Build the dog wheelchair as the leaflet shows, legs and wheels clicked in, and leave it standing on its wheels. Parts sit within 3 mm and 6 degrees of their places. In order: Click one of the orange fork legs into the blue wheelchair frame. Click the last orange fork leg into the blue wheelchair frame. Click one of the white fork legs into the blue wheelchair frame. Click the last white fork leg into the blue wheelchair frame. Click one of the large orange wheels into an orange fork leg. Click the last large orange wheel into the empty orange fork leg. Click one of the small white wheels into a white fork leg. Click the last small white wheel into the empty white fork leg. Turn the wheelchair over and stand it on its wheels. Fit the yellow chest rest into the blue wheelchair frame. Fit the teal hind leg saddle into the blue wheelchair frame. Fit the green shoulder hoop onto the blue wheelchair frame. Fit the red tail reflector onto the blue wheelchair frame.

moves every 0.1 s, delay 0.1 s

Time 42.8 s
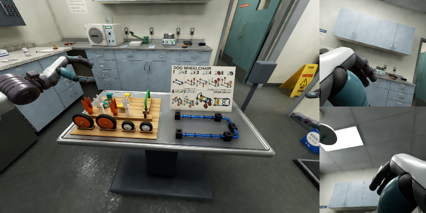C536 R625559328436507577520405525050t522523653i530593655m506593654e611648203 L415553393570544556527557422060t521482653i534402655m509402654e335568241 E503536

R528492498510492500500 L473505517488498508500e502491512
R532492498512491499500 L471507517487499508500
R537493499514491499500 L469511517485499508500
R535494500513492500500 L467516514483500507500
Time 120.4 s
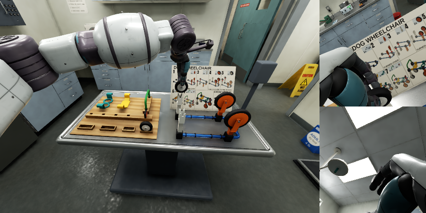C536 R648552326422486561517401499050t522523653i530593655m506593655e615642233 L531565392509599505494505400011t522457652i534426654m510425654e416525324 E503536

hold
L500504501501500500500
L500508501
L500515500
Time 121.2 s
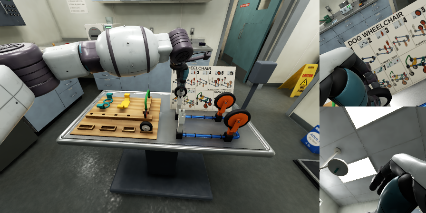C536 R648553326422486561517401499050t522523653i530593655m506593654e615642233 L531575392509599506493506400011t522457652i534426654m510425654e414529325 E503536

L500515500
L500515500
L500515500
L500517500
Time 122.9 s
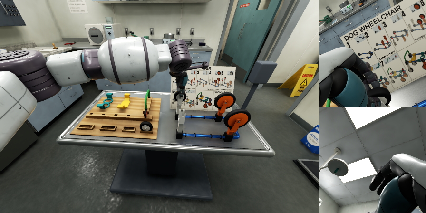C536 R648553326422486561517401499050t522523653i530593655m506593655e615642233 L531581392510599508494508401016t522460652i535424655m510424654e414533325 E503536

Lt500507500i499493499m499492500
Li500496500m499491502
Lt500503501i500499500m499492502
L500499500t500503501i500498501m500491503
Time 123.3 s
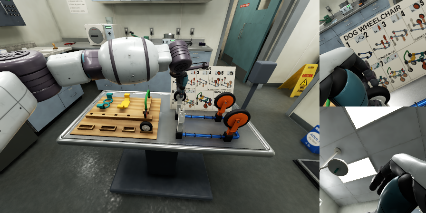C536 R648553326422486561517401499050t522523653i530593655m506593655e615642233 L532581392510599507493508401028t522466653i534417654m509419653e414533325 E503536

L499489500i500498500m500490502
L496478499t500502500m500492502
L485470492m500501500e486485494
L474471484m500505499e474482489
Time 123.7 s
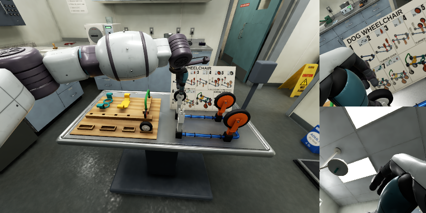C536 R648553326422486561517401499050t522523653i530593655m506593655e615642233 L530575391510599507494508401036t521469653i534415655m509409655e413531324 E503536

L463480478
L457490475499500500500
L455499473498500500500e455501479
L456504473m500501500e456503477
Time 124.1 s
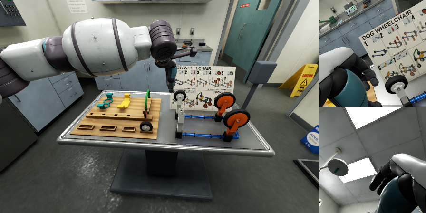C536 R648553326422486561517401499050t522523653i530593655m506593655e615642233 L514567382510599508494508401034t521469653i534415655m509414654e398527319 E503536

L457513474498500501500e457508476
L460522476e460511476
L465533479e466516478
L470540482e472518480
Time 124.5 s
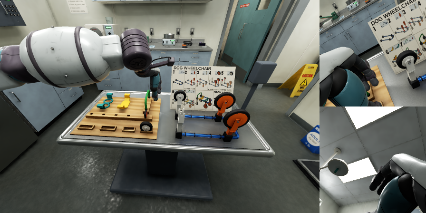C536 R648553326422486561517401499050t522523653i530593655m506593655e615642233 L496574371510599506494507400034t521469653i534415655m509415654e380530308 E503536

L475543485
L478544487
L483537490
L488526492499500500500
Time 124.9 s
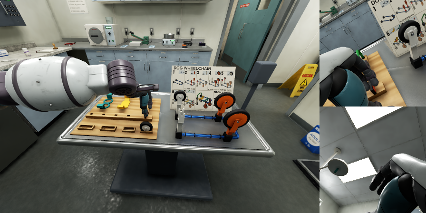C536 R648553326422486561517401499050t522523653i530593655m506593655e615642233 L486593364509599506494506400034t521469653i534415655m509415654e369540300 E503536

L494514496
L498505499
L500500500
hold
L500501500e501496501
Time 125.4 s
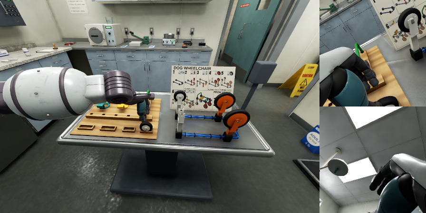C536 R648553326422486561517401499050t522523653i530593655m506593654e615642233 L483598363509599505494506400034t521469653i534415655m509415654e365544297 E503536

L500509501
L501516501
L501521501
L501523501t500499500i500502500m500501500
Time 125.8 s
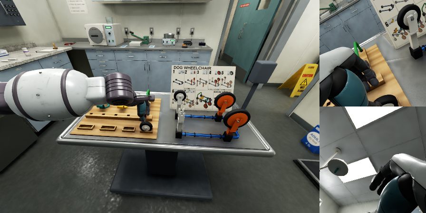C536 R648552326422486561517401499050t522523653i530593655m506593655e615642233 L483601363509599505494506400034t521469653i534415655m509415654e366544297 E503536

L502521500t500495500i500505500m500505500
L502517500t500492500i500509500m500508500e503505502
L501510500t500489500m500510500e502501501
Lt500496500i500505500m500505500
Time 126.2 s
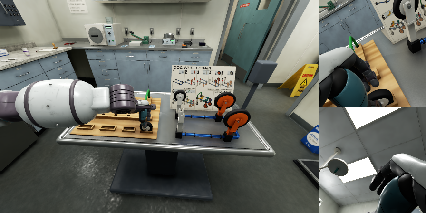C536 R648552326422486561517401499050t522523653i530593655m506593654e615642233 L484610363509599505494505400025t521465653i534420655m509419654e367548298 E503536

Lt500496500i500504500m500505500
Lt500495498i499503499m500502499
Lt502482494i498509497m500508496
Lt503470488i498514494m499513493
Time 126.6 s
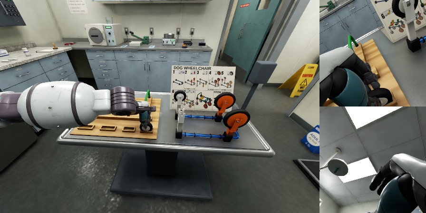C536 R648553326422486561517401499050t522523653i530593655m506593655e615642233 L484611363509599505494506400015t521460653i534425655m509425655e367548298 E503536

Lt504468487i498516494m499515493
L500498500t504468487
L500490500
L501480500i497516494
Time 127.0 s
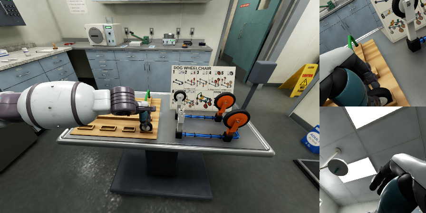C536 R648553326422486561517401499050t522523653i530593655m506593655e615642233 L484610363509599505494506400012t521458652i534426654m509425654e367548298 E503536

L503473500t504469487m499515493
L505470499
L510463498e508480507
L514457498e510475509
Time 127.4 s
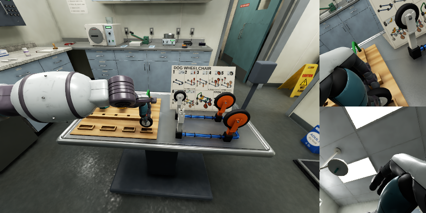C536 R648553326422486561517401499050t522523653i530593655m506593655e615642233 L485600363510599505494506400012t522457652i534425654m509425654e367544299 E503536

L516452498e515475511
L517452497e515477511
L521454497e520474513
L526458496
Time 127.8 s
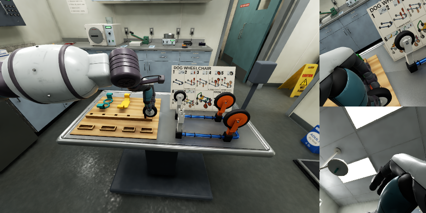C536 R648553326422486561517401499050t522523653i530593655m506593655e615642233 L492580362509599505494506400012t522457652i534425654m509425654e372534303 E503536

L533464494
L539473493499501501500
L545482493e540484523
L548490492e541484521
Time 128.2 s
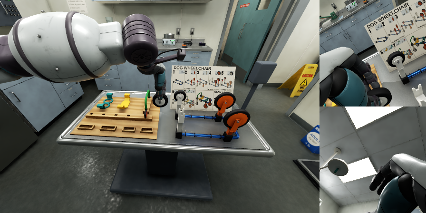C536 R648553326422486561517401499050t522523653i530593655m506593655e615642233 L505565360509599505493505400012t522457652i534425654m509425654e385525311 E503536

L547495492e543489520
L543498493501501500500e540493517
L527507495
L510514498
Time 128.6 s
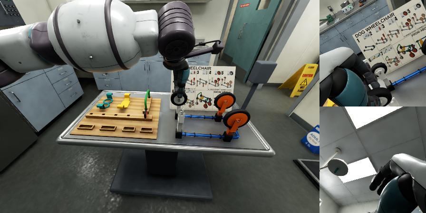C536 R648553326422486561517401499050t522523653i530593655m506593655e615642233 L525562356509600505492505400012t522457652i534425654m509425654e403520319 E503536

L500512500500500499500
hold
hold
hold
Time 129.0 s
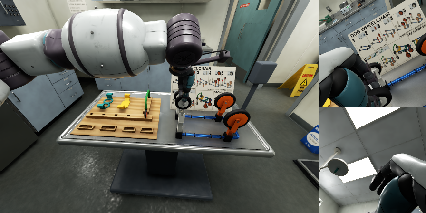C536 R648553326422486561517401499050t522523653i530593655m506593655e615642233 L528566356509599505492505400012t522457652i534425654m509425654e405522320 E503536

L501503501
L501507502500501500500
L500515501
L500520500
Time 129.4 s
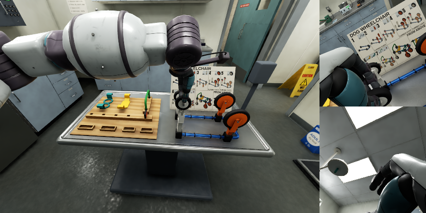C536 R648553326422486561517401499050t522523653i530593655m506593655e615642233 L528567356509599505491506401012t522457652i534425654m509425654e405523321 E503536

L500522500e499509501
L500519500
L500516499
L500515499
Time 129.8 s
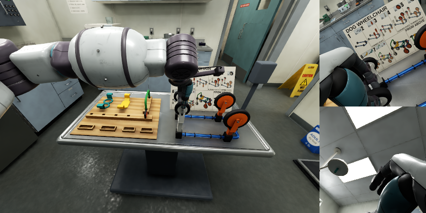C536 R648553326422486561517401499050t522523653i530593655m506593655e615642233 L528576356509599505491506401012t522457652i534425654m509425654e405527321 E503536

L500516500
L500517501
L500518501
L500522501e501509501
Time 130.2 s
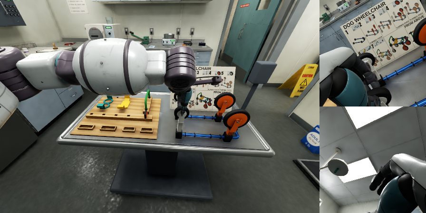C536 R648553326422486561517401499050t522523653i530593655m506593654e615642233 L528581356509599505491506401011t522457652i534425654m509426653e405531322 E503536

L500523501e501508501
Le500508501
hold
hold
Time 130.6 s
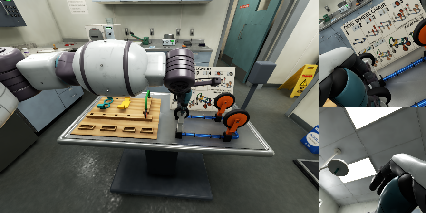C536 R648553326422486561517401499050t522523653i530593655m506593655e615642234 L528581357510599506491507401011t522457652i534425654m509426653e404531322 E503536

L500516501t502477492i498512496m499511496
L501511501499500500500t501492498i499504499m500504499
L501506501500500500500t500501500i500499500m500501500
L501503500i501500500m500501500
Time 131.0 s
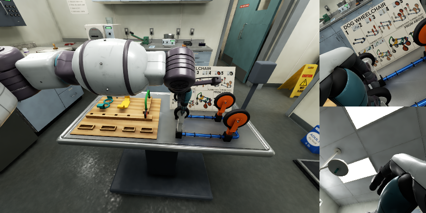C536 R648553326422486561517401499050t522523653i530593655m506593655e615642234 L528581357510599506491507401012t522458652i533425654m509426653e404531322 E503536

L501502500i500499500m500499500
Lt500499500
Lt500501500i500497500m500497500
Lt500503500i500495500m500495500
Lt500503499i500496500m500494500
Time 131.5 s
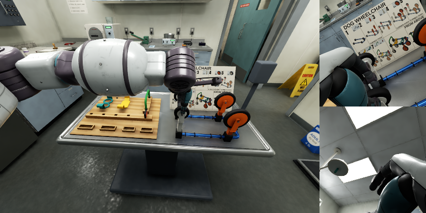C536 R648552326422486561517401499050t522523653i530593655m506593655e615642233 L528581356510599506491507401016t522460652i534423654m509424653e404531322 E503536

Li500498500
Lm500495501
L500499500t500503501i500498500m500495501
L499488499t500505501i500496500m500497501
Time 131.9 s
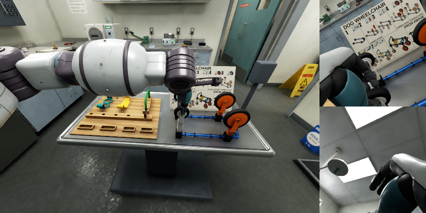C536 R648553326422486561517401499050t522523653i530593655m506593655e615642233 L528581356510599506491507401024t521463652i534419654m509419653e404531322 E503536

L501477499t500505501m500498501e503486499
L516474498t500507501i500494500m500495501e517483504
L533480496499500500500t500509501i500492500m500492501e534483509
Re501499496 L546490496t500510501i500490501m500491501e546489513
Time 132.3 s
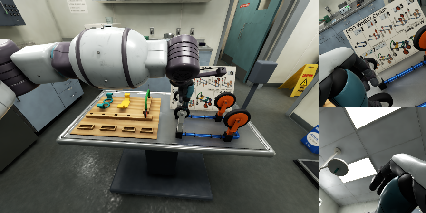C536 R648552326422486561517401499050t522523653i530593655m506593655e615642233 L531573356510599506491507401033t521469653i534415654m509415654e407526322 E503536

L552498496499500500500i500493500e551494513
L553503496498500501500t500504500e554500512
L553499497m500498500e555499509
L553501496499500500500m500499500e554499506
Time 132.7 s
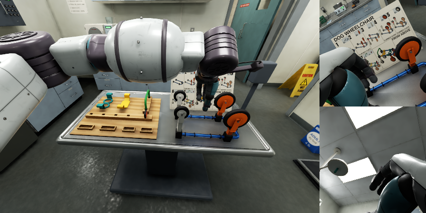C536 R648553326422486561517401499050t522523653i530593655m506593655e615642232 L552571354509600504491504400051t521478654i534406654m509406655e428523327 E503536

L553502495499500500500e554498503
L552501496499500499500e553498500
Re499500499 L550502496499500499500e549501499
L541500497499500499500
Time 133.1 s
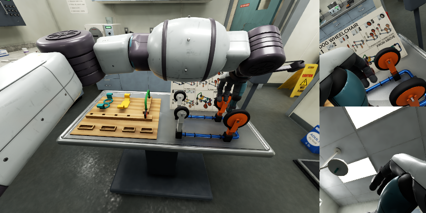C536 R648554326422486561517401499050t522523653i530593655m506593655e615642232 L575573352509600501492502400053t521478653i534405654m509405655e452524329 E503536

L529503498
L515499500
L504501499
L499500500
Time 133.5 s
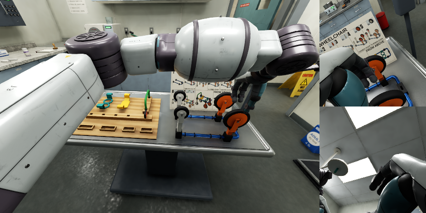C536 R648553326422486561517401499050t522523653i530593655m506593655e615642232 L588572351509600500492500400053t521478653i534405654m509405655e465523328 E503536

hold
hold
hold
L500510500
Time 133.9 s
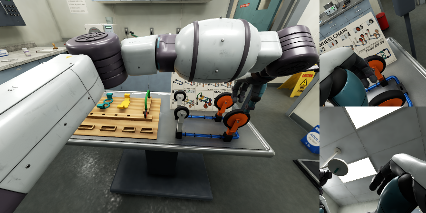C536 R648553326422486561517401499050t522523653i530593655m506593655e615642232 L588572351509600500492501400053t521478653i534405654m509405655e465524328 E503536

L500520500
L502528501e503511501
L503531501
L503533500
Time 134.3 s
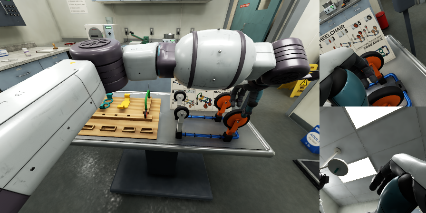C536 R648553326422486561517401499050t522523653i530593655m506593655e615642232 L589580351509600500492501400053t521478653i534405654m509405655e465528328 E503536

L502535499t500498500i500501500m500502500
L503531500t500494500i500505500m500506500e504514501
L503525500t500491500i500508500m500509500
L501514500t500490500i500510500m500510500
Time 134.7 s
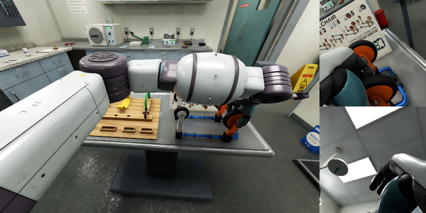C536 R648553326422486561517401499050t522523653i530593655m506593655e615642232 L590594351509600500491501400049t521477653i534407654m509407655e467535329 E503536

Lt500496500i500504500m500505500
Lt500501500i500504500m500504500
L500500500t501492498i499503499m500504498
Lt502472492i498512497m499513495
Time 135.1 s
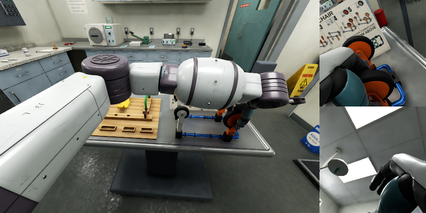C536 R648553326422486561517401499050t522523653i530593655m506593655e615642232 L590597351509600500491501400035t521470654i534415654m509415655e467536329 E503536

Lt505456483i497521494m499521491
Lt506452479i498523493m499523490
Lt506452479i498524492m499525489
Lm498525489
L500498500i497524492
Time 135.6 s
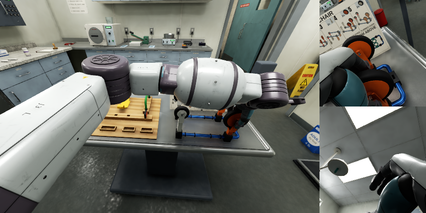C536 R648553326422486561517401499050t522523653i530593655m506593655e615642232 L590597351509600500492501400029t522466653i534417654m510417654e467537329 E503536

L499490500500500496500t505453479
L499480501500500492500t505455481i497523493m498523490
L500473501499500489500t505458482i497522492
L502470500499499487500t504459483i497521493m498522491e481499502
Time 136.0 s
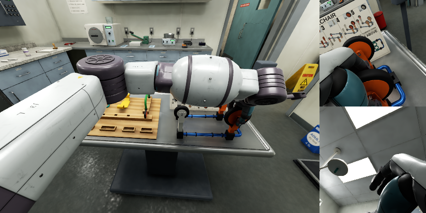C536 R648553326422486561517401499050t522523653i530593655m506593655e615642232 L590592351517599500492501400029t522466653i534417654m509417654e464537329 E503536

L505470499499500486500t504460484e482501502
L507471500499500486500t504461485m499521492e486502501
L508475500499500487500e488505501
L508475499500500486500t504462485i498520493e488506501
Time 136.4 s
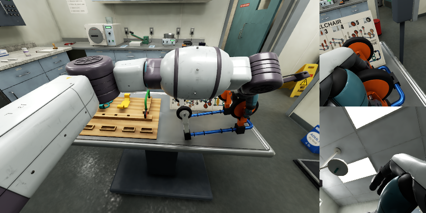C536 R648553326422486561517401499050t522523653i530593655m506593655e615642232 L594580351536593497492500400029t522466653i533416654m508417654e456538330 E503536

L508478499500500486500t503462486i498520494m499520492e489509501
L507477500500500486500t502463486m499519492e490509500
L504480500499500486500e489512500
L502481500499500486500e487514500
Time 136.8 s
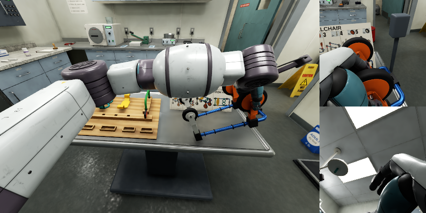C536 R648553326422486561517401499050t522523653i530593655m506593655e615642232 L598570351554584497493501400029t523466653i533416655m509417655e452541330 E503536

L499483500500500486500t502464487i498519494e485516500
L496484500500500486500e482518500
L491486500499500486500e479520499
L487488500499500486500e475523497
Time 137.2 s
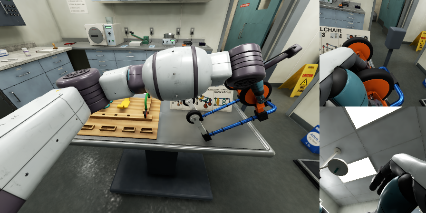C536 R648553326422486561517401499050t522523653i530593655m506593655e615642232 L598562350570572496493501400029t523467653i533416655m509418654e446547330 E503536

L483489501500500486500e472524496
L479492501500500486500e469527494
L475494502499500486500t501463486i498520494e465529492
R498500501 L471495502499500486500e462531489
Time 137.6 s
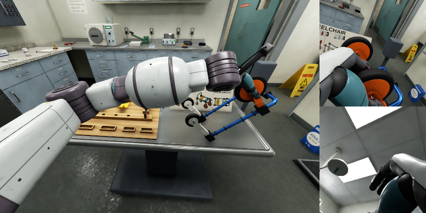C536 R648553326422486561517401499050t522523653i530593655m506593655e615642232 L590558351582557495494501400029t523467653i533416655m509418654e434557329 E503536

R490500506 L467498502499500486500e460534486
R480499512 L465500503499501486500e459534483
R470500519 L465501504499501485500e460535481
R464499523500501500500 L465504504499500485500e462536478
